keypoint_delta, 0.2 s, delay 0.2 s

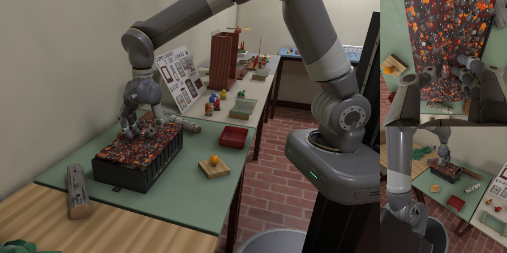R -134 390 788, 0 100 0, -94 0 34, 21, tips 0 -17 176, 30 40 178, 0 27 177, -30 40 178. Base. Camera 528, 1 43 90, 100 -2 0

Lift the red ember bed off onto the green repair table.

R544499420487500505515500494t500505498i500501500m500492498r500501500
